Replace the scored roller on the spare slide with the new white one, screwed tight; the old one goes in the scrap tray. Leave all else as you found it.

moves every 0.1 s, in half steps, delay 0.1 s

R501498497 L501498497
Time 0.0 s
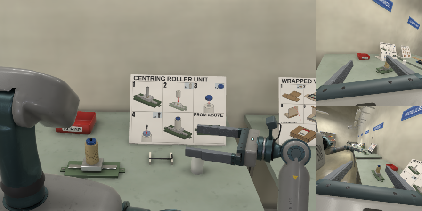C526 R529623459406507533533503594128e582689391 L357640483551507586582467453128e298662348

B502503495
B507510483
B515520466
B522529450
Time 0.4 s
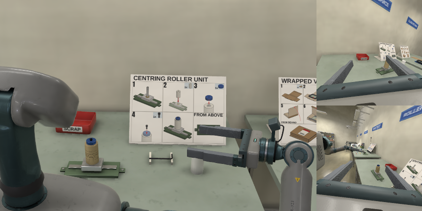C526 R531623458407507536536503593128e582689390 L360640487554507584581467451128e296662352

B528535438
B531539431
B531540429
B530538432
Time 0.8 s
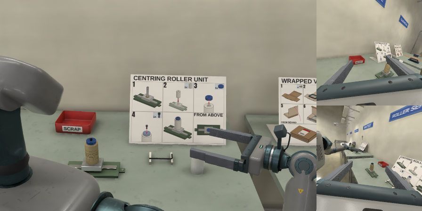C526 R536623456415507552552503585128e575689380 L373640516568507573570467437128e287662391

B526533440
B521526453
L502496495 B513517469
B506508486
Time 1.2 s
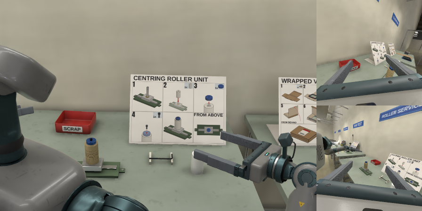C526 R540623454424507565565504576128e566689370 L389641538579507561560467427128e285662431

hold
hold
hold
R499500503
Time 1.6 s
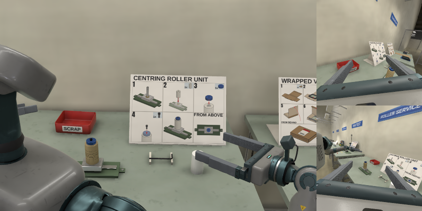C526 R541623452425507566566503575128e565689369 L391640538580507560559467426128e285662436

hold
hold
hold
R492500515487504505460 L513498509500498500460
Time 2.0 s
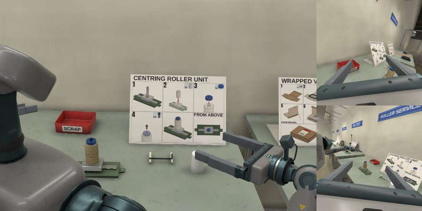C526 R541623453425507566566503575128e565689369 L390640539580507560559467426128e285662437

R482502536472510507460 L531500520500498500460
R468508566450518512460 L552502536498496501460
R460516588437526517460 L564502546498494501462
R452530603429532520460e549430531 L571504551496492502500
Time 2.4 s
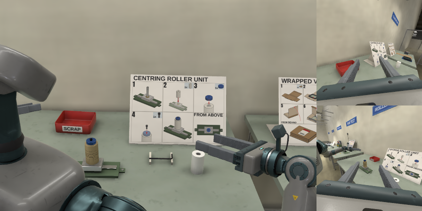C526 R538624460428516568570520569061e568685369 L396641543579508561560467427061e285661442

R449542611428538521466e541436553 L573502555496492502500
R445552613430542522500e527446574 L573504555494492505500
R444560614433544523500e515454591 L574504557493492508500
R445568611438548523500e500468601 L573508555491492513500
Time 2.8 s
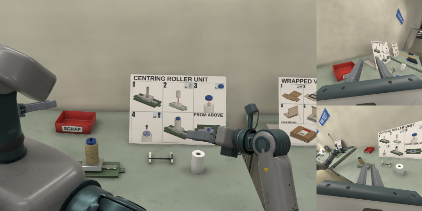C526 R529631479440537571576552538015e576674377 L409642552576511564563466431050e293667460

R447572608441548521500e487478610 L572510553489492517500e546464625
R452572599448548517500 L562512547484492522500e536438619
R458568589455546516500 L549514538481494525500
R460572585458546515500 L533516530481494528500
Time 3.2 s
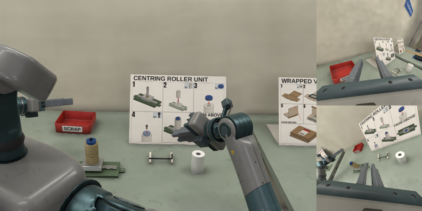C526 R521643497453554570574568498015e575669394 L421644561571522566570468436050e301664480

R460578588459550516500 L516518519477496534500
R458586593457556517500 L503520510476498537500
R459594595457562517500 L488520499473500540500
R462598593457566517500 L477520489473502540500
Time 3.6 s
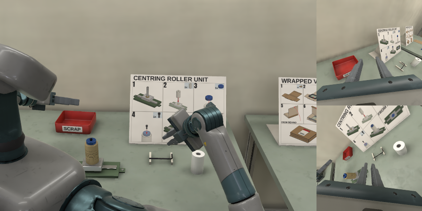C526 R514657512466567566561569461015e568670411 L424648565563543564577474441050e306652495

R467604589458570515500 L465516480473502540500
R475604582463574515500 L458516474475504540500
R480604575466578513500e412512583 L451516469475504540500
R487594563471574510500e437494566 L447514466475504540500
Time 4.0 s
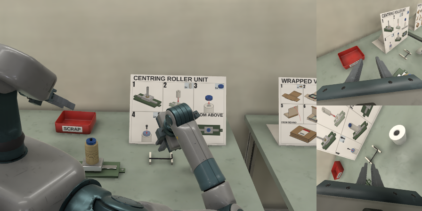C526 R509674528484579559531560427015e554672428 L418651563551566555581484444050e310643502

R494574546477562507500e464478552 L441514463476504541500e514466524
R499550530484544504500e484472535 L441510463477506539500e510464520
R502526513 L443510464480506535500e511470517
L455504469484504526500e508482512
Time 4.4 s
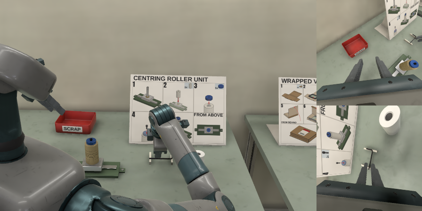C526 R508687536499586550502550414015e546670437 L408654558536582544582495443050e312637505

L472502481490502516500
L488500490
hold
hold
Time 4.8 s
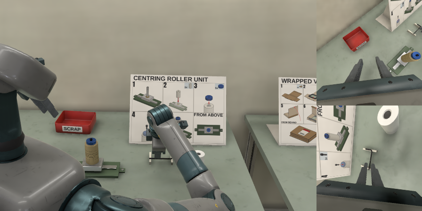C526 R508687536500587550500550413015e546669438 L403655555529588539581500442050e312635506

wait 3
R501496497 L503496496
R502496495 L504496494
hold
hold
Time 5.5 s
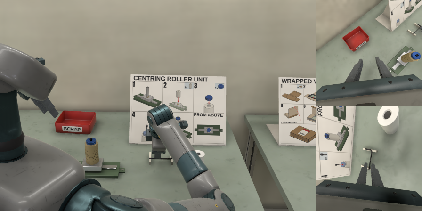C526 R508687536500587550500550413015e546669438 L403654555528588539581500442050e313635507

hold
hold
R505512504
R508526512500502500500
R508536516
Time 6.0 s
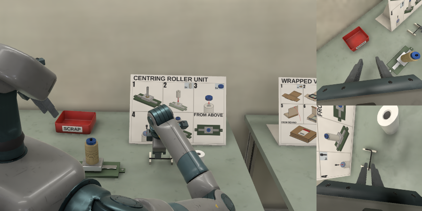C526 R508688536500587550500550413015e546669438 L404654554528588539581500442050e313635507

R506536517
R503532514
R502526513
R501516506
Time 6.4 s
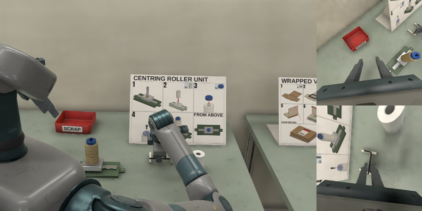C526 R509694539501587550499550413015e545671437 L404654554528588539581500442050e313635507

hold
hold
hold
R502498499501500502485
hold
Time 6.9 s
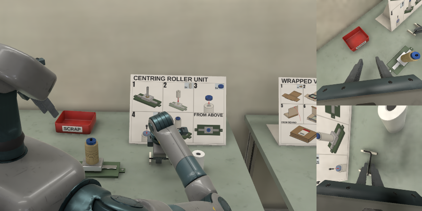C526 R509696540501587550499550413015e544672437 L404654554528588539581500442050e313635507

hold
hold
R501496497
R501482497
R500462496501498497500
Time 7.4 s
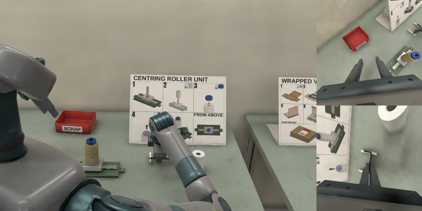C526 R509696540500587550499550413004e544672437 L404654554528588539581500442050e313635507

R498430496503486487500
R493406495506474477500
R489384492507460465500
R484374490507452456500
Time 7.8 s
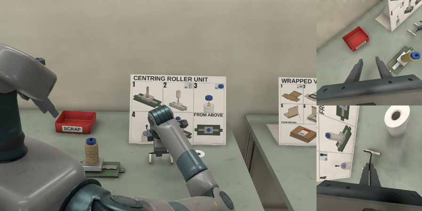C526 R509687540502586551507551414004e546667439 L404654554528588539581500442050e313635507

R475368486506446450500e528386537
R466368481505444448500e528366537
R454372476503442445500e517364538
R445378472501440441500e509354536
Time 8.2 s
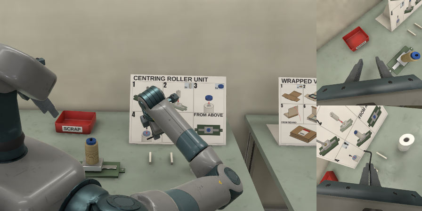C526 R505666538509582556545547424004e550650445 L404655554528588539581500442050e313635507

R434388468501438436500e498354532
R428396465500438435500e489338531
R422410461498440434500e474342529
R418422459495442433500e459338525 Le504504503
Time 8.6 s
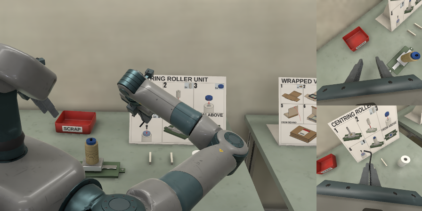C526 R495647534518577562581524447004e551625451 L404654554528588539581500442050e313635507

R416438458491444430500e445346524
R415454456490444429500e433350518
R416468458490446427500e419360517
R421482459488446428500e410384517
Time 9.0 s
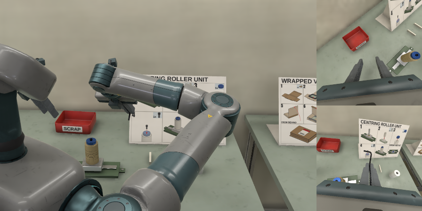C526 R481636528526570566596486477004e543598455 L404655554528588539581500442050e313635507

R424500460485448427500e400394515
R430516464484450425500e390406513
R439534468482454424500e386426518
R448550473482456424500e387456521
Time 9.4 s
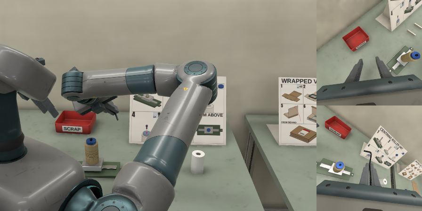C526 R468635522534562570583445508004e527578458 L404654554528588539581500442050e313635507

R460566478480458425500
R471576483480462429500
R483570489482470442500
R491556491486478455500
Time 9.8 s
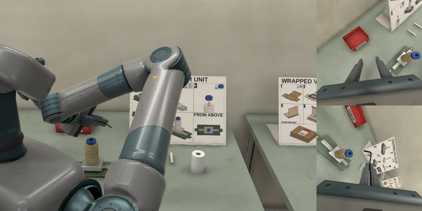C526 R460645518542554573547418533004e508573462 L403654554528588539581500442050e313635507

R495532494492486475500 L501496497
hold
R500502496
hold
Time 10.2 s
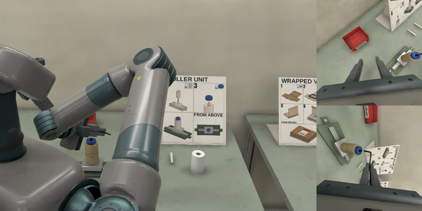C526 R458652518545550574526413542004e501574464 L403654554528588539581500442050e313635507

hold
hold
R503506496499502498500
R504514495
R504518495
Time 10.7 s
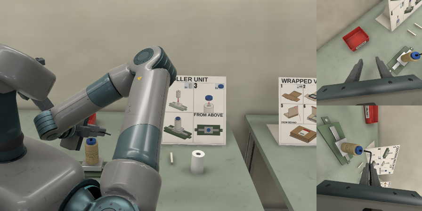C526 R459653518545550574526413543004e501575464 L403654554528588539581500442050e313635507

R503516496
R501514497
R501512497
hold
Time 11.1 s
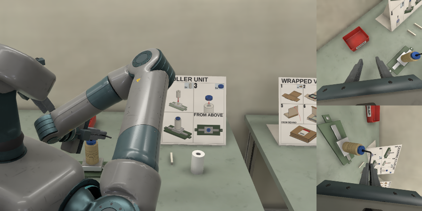C526 R459656517546550574526413543004e500577465 L403654554528588539581500442050e313635507

hold
hold
R503500501500490500500
R503500505500480500500
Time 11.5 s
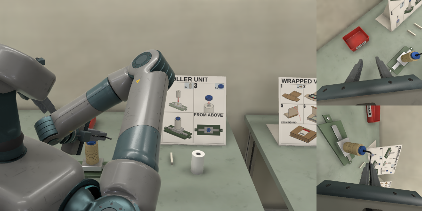C526 R459657518545550574526413542004e500577465 L403654554528588539581500442050e313635507

R506500512500468500500
R506500517499460498500
R506500520499454498500
R504500521499452498500
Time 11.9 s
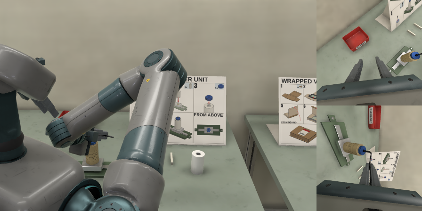C526 R460657520531550581518413546004e507576463 L404654554528588539581500442050e313635507

R504500521499452498500e587488467
R501500520499454498500e584492466
R498500519499454498500e583496464
R498498519499454498500e582504463
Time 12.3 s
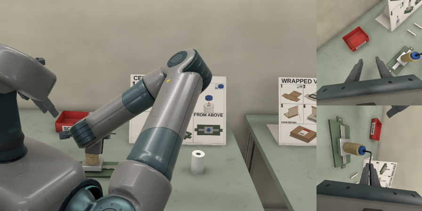C526 R460657524507550587504413549004e522574458 L404654554528588539581500442050e313635507

R497498515499458498500e572504465
R496500513499460498500e564506467
R496500513501462497500e566522471
R494500514502460499500e577540470
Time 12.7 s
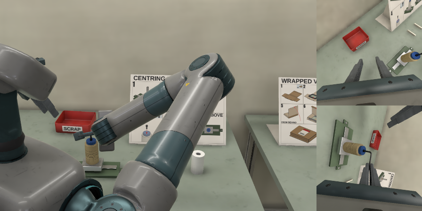C526 R460657527485550585492413549004e535574451 L404654554528588539581500442050e313635507

R495500512502462499500e578552472
R494500510500466500500e564550476
Re540536486
R498498501501490497500
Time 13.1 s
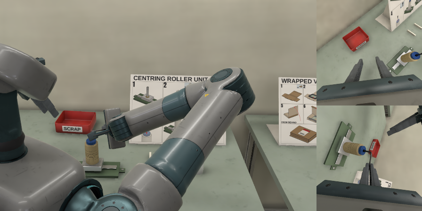C526 R459657530467550580482413546004e548581446 L404654554528588539581500442050e313635507

hold
hold
hold
hold
R504498494500510500500e497516508 L504498495504512507500
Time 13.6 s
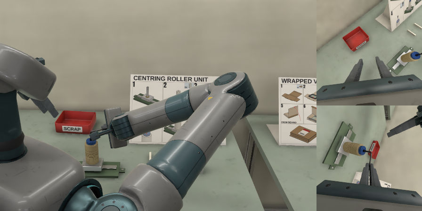C526 R459657530466550580480413545004e550583445 L403654554528588539581500442050e312635507

R505494488500520500500e496526513 L505498493505526515500
R505486488500522500500e493518513 L512498487509550527500
R506476490498516501500e491496505 L517498485512572537500
R512472492494510501500e496472493 L528500477516594544500
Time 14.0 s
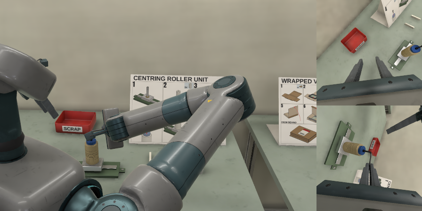C526 R459656529473550583484413547004e550586447 L404654554527589537569509429050e314635508

R522472491489508501500e498456483 L538500469516610550500e550492540
R550480484482510500500e510444466 L552500462517620552500e553472543
R580490477476514501500e523436448 L560502456516626553500e555454546
R612496468474516502500e540436428 L568502452514628549500e561450545
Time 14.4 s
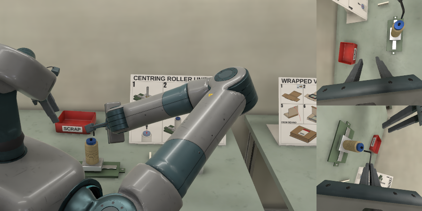C526 R464652527478555580487417554004e550580444 L411655549522593531509529405050e322634514

R631498462474516502500e549440416 L572504448511630548500e567450549
R641500460478514500500e552446408 L577504445508632543500e573450546
R644502460479514499500e549450407 L579506444507632541500e578446543
R644502460479512499500e543454408 L579506444506632538500e584452540
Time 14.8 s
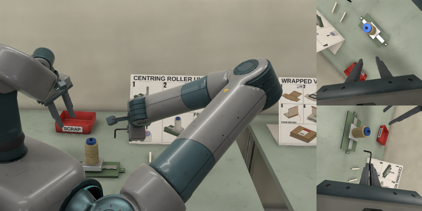C526 R485652522484566573493425566004e557570431 L423656541516596522435527430050e333625522

R645502462481512498500e548470408 L577508445504634534500e587454539
R645500462481512498500e559502409 L574508447500634531500e587460534
R645502462484512499500e567526412 L570508448499634530500e587466530
R645504460484512499500e570544413 L564508454498636526500e582464524
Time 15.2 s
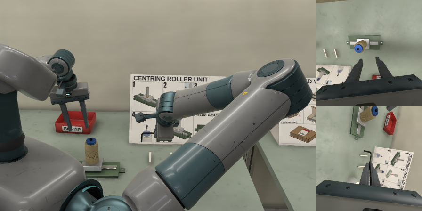C526 R509653515489573567498433574004e566565415 L436658532510598514401511497050e346617528

R645504460484512499500e561542417 L557508458497636524500e577474519
R643506459483512497500e558552421 L544510464494634519500e566488516
R641504460483512497500 L535508471493626517500e553482511
R641506460483514497500 L521510480491610513500e539482507
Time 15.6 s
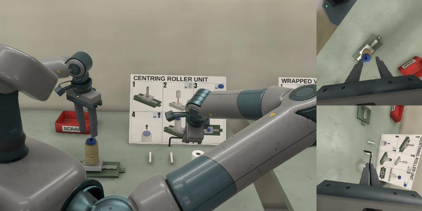C526 R534654509493579560503440580004e577572400 L445660525504600506427499568050e359612532

R642504461483514497500 L512510487492588511500e525490505
R644504460483516497500 L504516491494558505500e515506503
R643504459482516496500 L501520493496532502500
R639504460479518495500e516528474 L498518496500514500500
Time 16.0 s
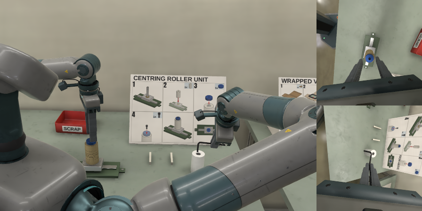C526 R558655502498585553509448585004e582577389 L447662523500600500468500595050e365610533

R629504461477520494500e514532488
R604504467477520494500e505520506
R577504474479518495500 L500498500500500500500
R544502484487514496500
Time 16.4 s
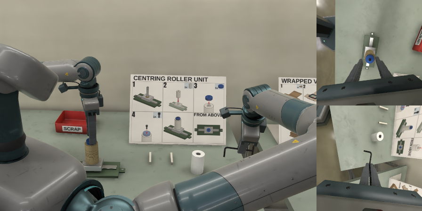C526 R578656496505591541517459589004e585581384 L448664523500600501471499596050e365612533

hold
hold
R499496498499500498500
hold
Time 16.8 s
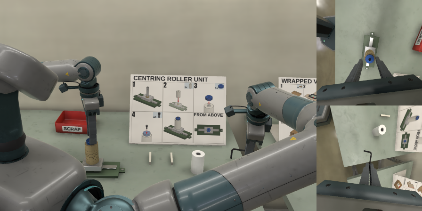C526 R582657495508593537521462590004e584581386 L448664523500600500471500596050e365612533

hold
hold
L497500499
R496498500 L496500500
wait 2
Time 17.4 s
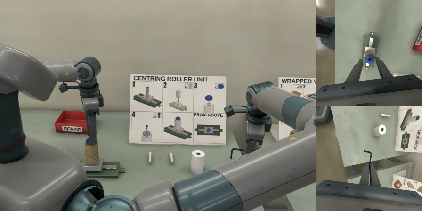C526 R582656495508593536521463590004e584580386 L447664523500600500471500596050e365612533

hold
hold
L496500497500452500460e493450495
L493502499500404500460e487430491
L493498499502366499462e488428490
